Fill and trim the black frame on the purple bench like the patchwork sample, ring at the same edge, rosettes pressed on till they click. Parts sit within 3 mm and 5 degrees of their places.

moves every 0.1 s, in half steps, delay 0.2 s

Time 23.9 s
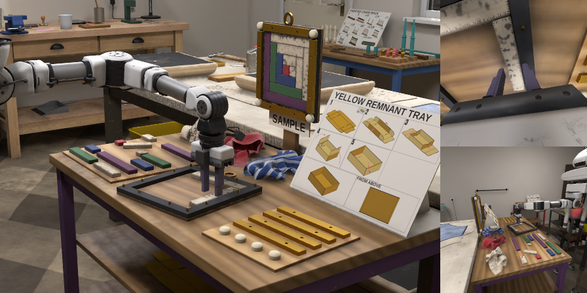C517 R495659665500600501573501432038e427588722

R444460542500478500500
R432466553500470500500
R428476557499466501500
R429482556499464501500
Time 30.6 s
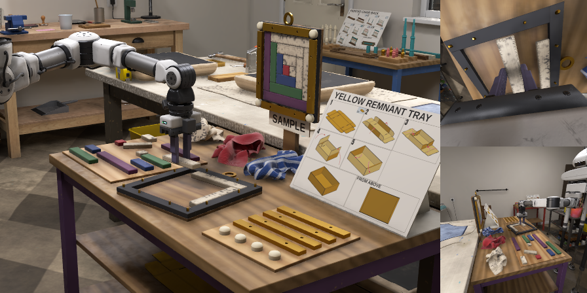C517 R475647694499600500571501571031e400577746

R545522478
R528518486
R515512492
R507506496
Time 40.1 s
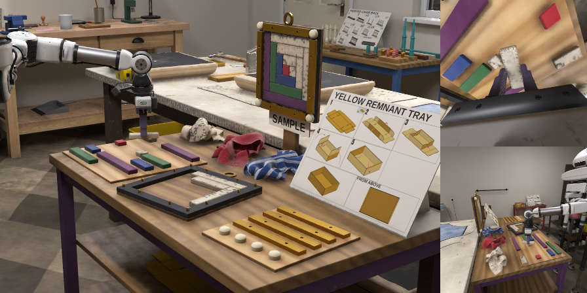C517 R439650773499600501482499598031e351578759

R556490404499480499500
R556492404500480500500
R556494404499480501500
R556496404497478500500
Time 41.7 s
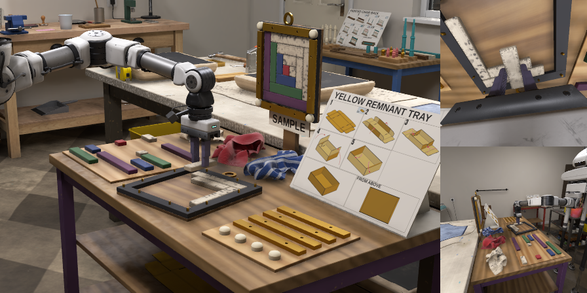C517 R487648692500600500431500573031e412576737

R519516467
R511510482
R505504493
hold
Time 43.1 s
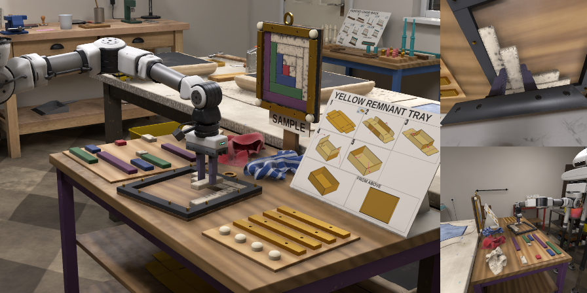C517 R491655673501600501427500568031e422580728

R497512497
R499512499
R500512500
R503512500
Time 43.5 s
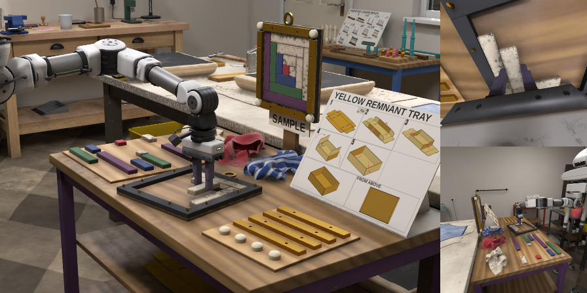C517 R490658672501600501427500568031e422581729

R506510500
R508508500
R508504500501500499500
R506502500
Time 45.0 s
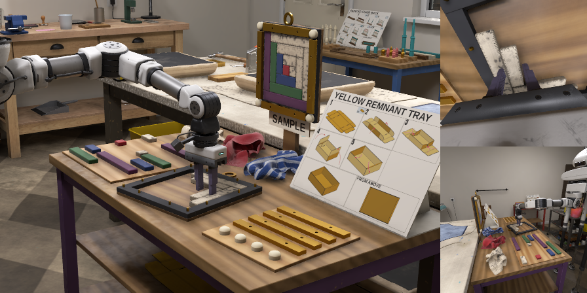C517 R491661672501600502427500568038e423582727

R489464526500502500500
R480462550500508500500
R474466572500516500500
R467474586500522500500
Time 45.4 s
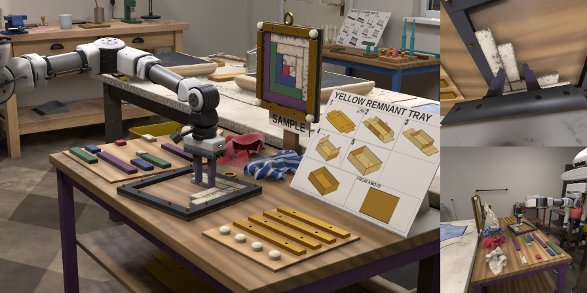C517 R490655675501600502428500569038e421579730

R464478594500528500500
R461482600499532501500
R461486600500534503500
R461490597501536501500
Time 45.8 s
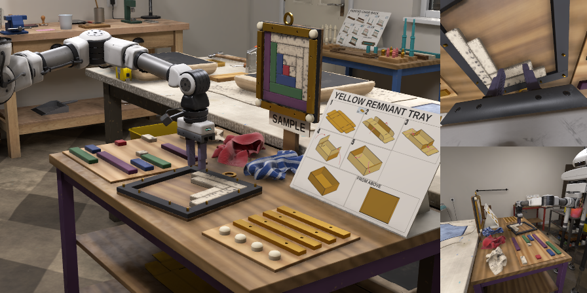C517 R483649693502600502440500580038e408575741

R463492593500536500500
R466492590500536500500
R466494587500536500500
R466498585500538500500
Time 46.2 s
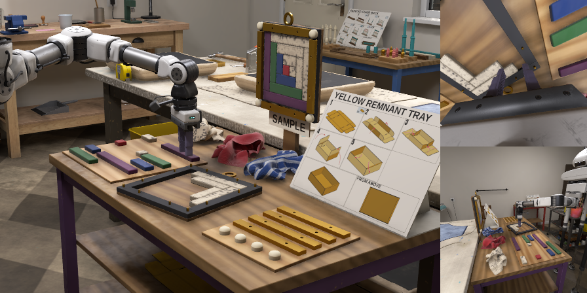C517 R475646712501600501460500591038e392574750

R467498583500538500500e445512520
R469498582501536501500
R469500582501536501500
R468500580500538500500
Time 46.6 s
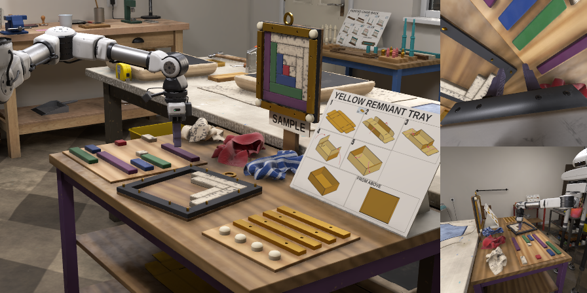C517 R468645731501600500487500599038e379575755

R468500580500538500500
R468500580501536499500
R469502582503536500500
R467504583501538501500
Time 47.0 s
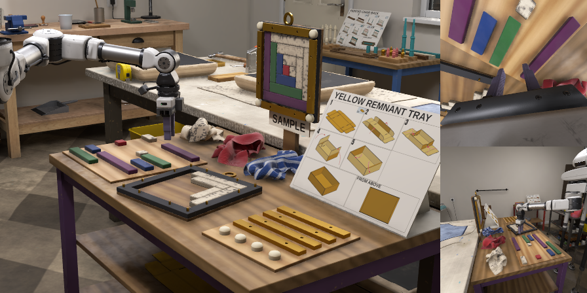C517 R461645748501600500515500599038e370577757

R466504585500538500500
R464506586500536500500
R464506589501536501500
R463508593501536501500
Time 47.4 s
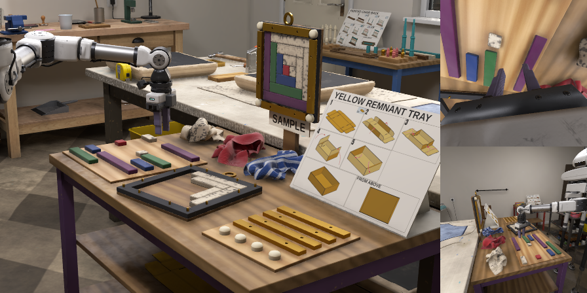C517 R453646769501600500545500589038e363579759

R461508597500536500500
R460510598500536500500
R461514597503532500500
R464516592503528500500
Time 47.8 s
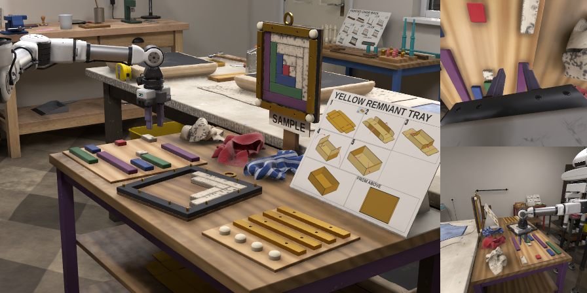C517 R445647787500600500564500576038e360581759

R467516583500524500500
R472516568500516500500
R479516551503510500500
R487514533
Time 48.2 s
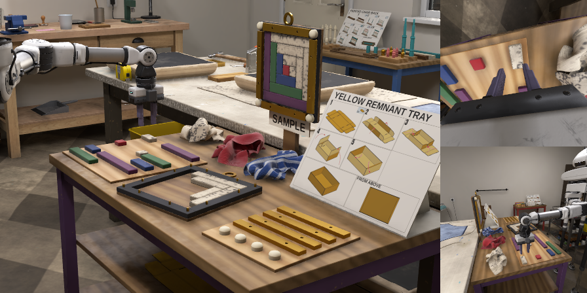C517 R437650807500600500580500560038e362585759

R493510519
R498504510
hold
R499500501
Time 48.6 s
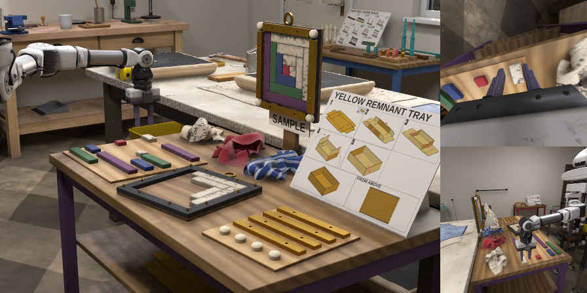C517 R433653818500600500584500554038e365587759

hold
hold
hold
R503500494
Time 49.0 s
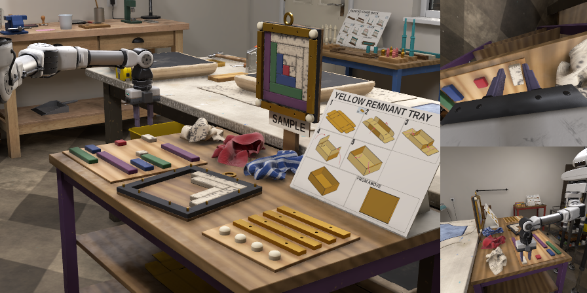C517 R433653818500600500584500554038e365588759

R506502489
R511506482
R517512474
R520520471500502500500
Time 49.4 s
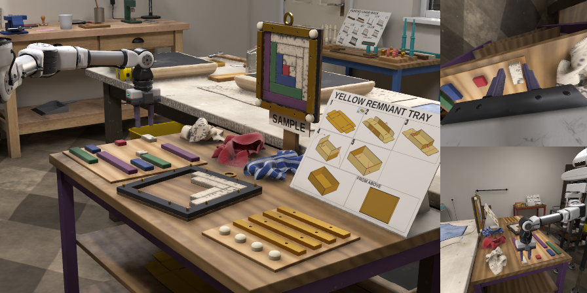C517 R434653817500600500584500555038e365587759

R518526473501502501500
R511528482
R505526493
R501520499
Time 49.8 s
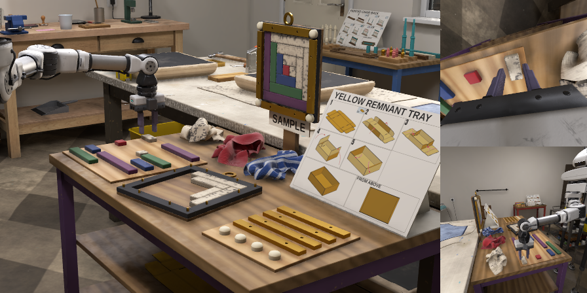C517 R437658811499600501584500554038e364589759

R500512500
hold
hold
R500500500500500500462
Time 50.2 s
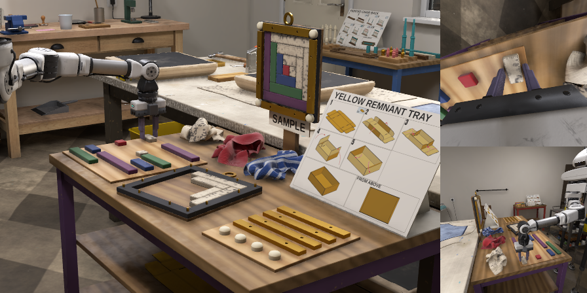C517 R438662810500600501584500554038e365591759

hold
hold
hold
hold
hold
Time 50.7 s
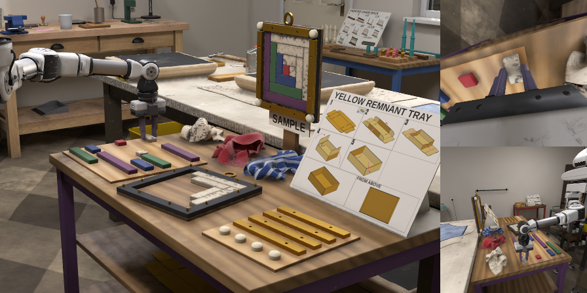C517 R438662810500600501584500554031e365591759

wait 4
R500492500
R500482500
R502470493
R507460481
R518456457
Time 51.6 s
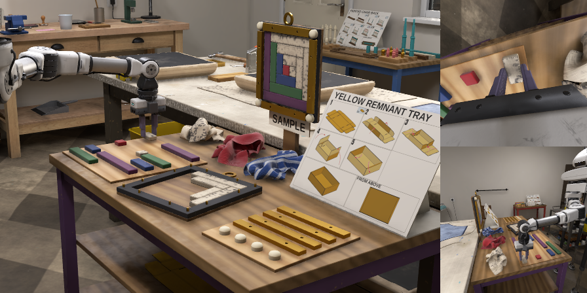C517 R438660810499600501584500554031e365590759

R529460433499498499500
R537468415499496499500
R537474407500494500500
R539480403499494501500
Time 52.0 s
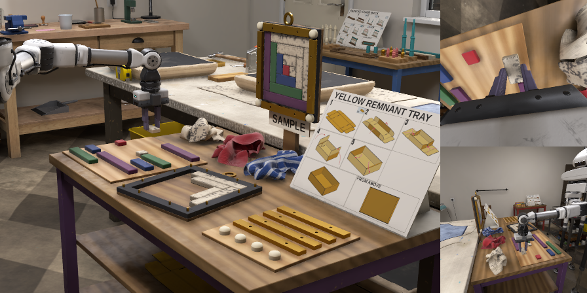C517 R442651799500600501584499555031e362585759

R540484402497494500500
R542488400499494499500
R541490399500494500500e524498497
R541492399499494501500e531502496
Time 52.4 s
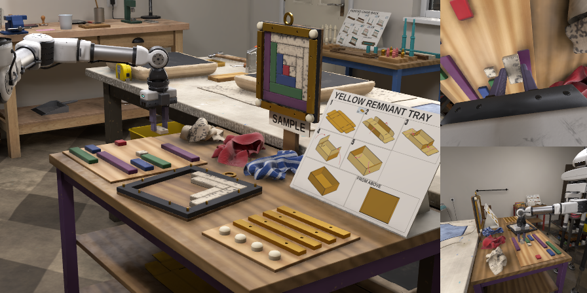C517 R451647778500600501581500559031e363580759

R540496402497494500500e533496495
R540498402499494499500e541492492
R540498402500492500500e547494490
R542498400500492500500
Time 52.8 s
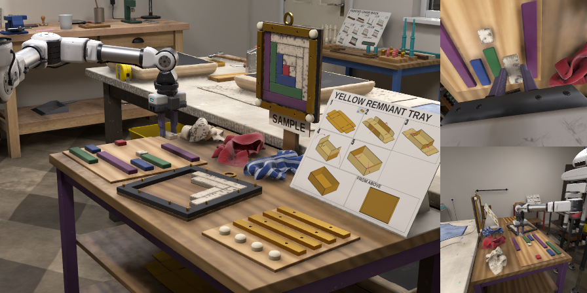C517 R460645756500600500578500562031e369579758

R541500399499494499500
R539504400497494500500
R540504402499494501500
R541506399500494500500
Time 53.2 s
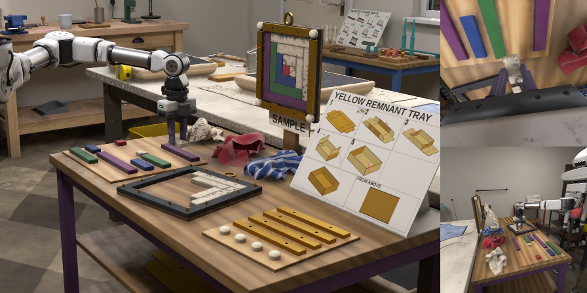C517 R469645734500600501575500566031e380578755

R539508400500494500500
R539510400499494499500
R539514403499494499500
R537516410500496500500
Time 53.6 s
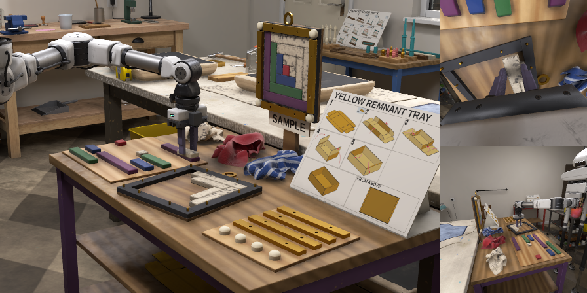C517 R478647712499600500571500570031e394578749

R534516418500498500500
R528516432500498500500
R520516447
R512514465
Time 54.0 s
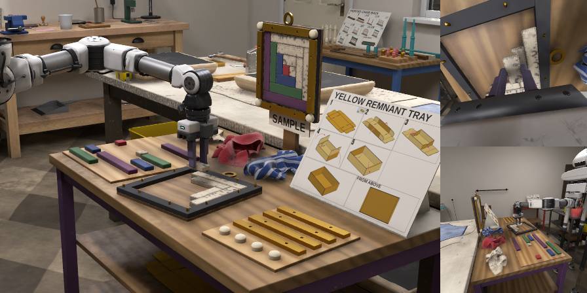C517 R485650695500600500570500572031e408580741

R507510481
hold
R501502499
hold
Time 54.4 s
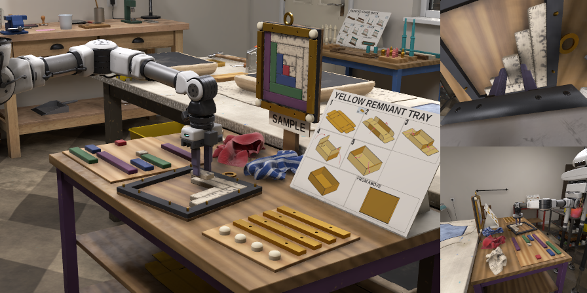C517 R488653686500600500569500572031e414582736

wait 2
R497502500500498500500
R493508501
R490516501501500499500
R493520501503500500500
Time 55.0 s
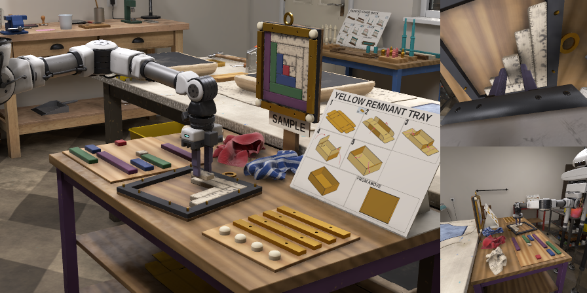C517 R488653686500600500569500573031e414582736

R496518501
R497514500
R500512500
R500512500
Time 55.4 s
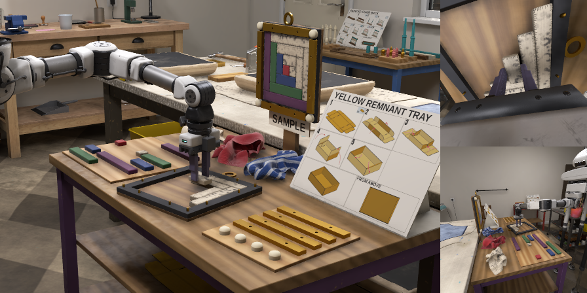C517 R487657686500600501568499573031e414583737

R503512500
R506510500
R508508500
R508504500
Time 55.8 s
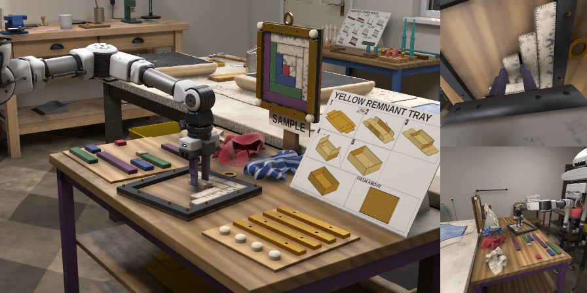C517 R487660686500600501568499573031e414585737

R506502500
R503500500500500500510
R500500500500500500507
hold
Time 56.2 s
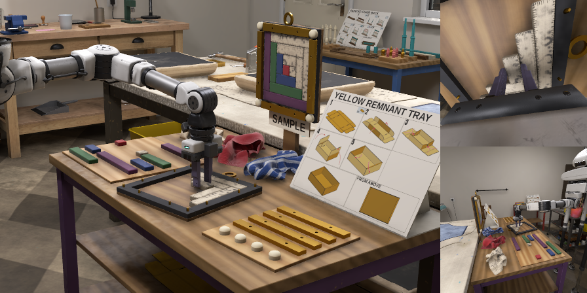C517 R488661686500600501568499573031e415586736

hold
hold
hold
hold
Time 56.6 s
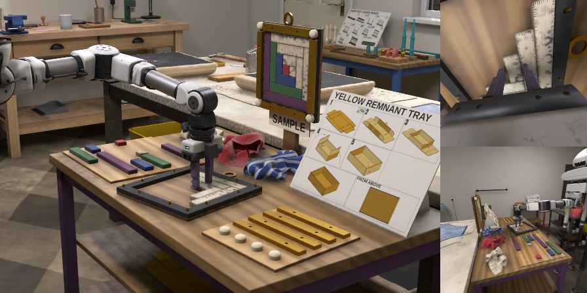C517 R488661686500600501568499573038e415586736

hold
R500492500
R500484503
R497472508
R489462518
R476460536500502500500
R463462555
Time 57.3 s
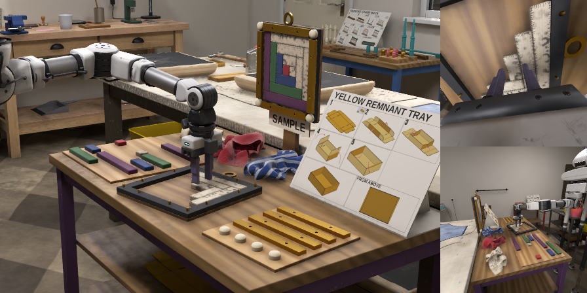C517 R488657687500600501568499573038e414584736

R455468570499504499500e432486548
R449474581e427492547
R446480586499506501500
R445486585500506500500
